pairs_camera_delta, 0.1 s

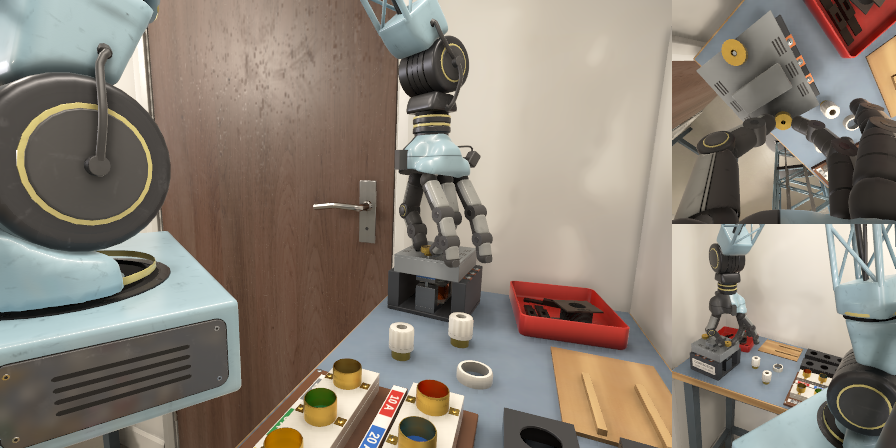R 157 29 626, 1 99 14, 38 13 -92, 20, tips 0 -23 175, 30 94 176, 0 20 177, -30 95 176. Camera 264, 0 -99 -17

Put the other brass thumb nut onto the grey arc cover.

position x=+0 y=+1 z=-1 rotation rx=-0.5 ry=+6.0 rz=+1.0 grip=-15 thumb thumb_x=+0 thumb_y=+5 thumb_z=-2 index index_x=+0 index_y=+0 index_z=+1 middle middle_x=+0 middle_y=-6 middle_z=-2 ring ring_x=+0 ring_y=+0 ring_z=+0
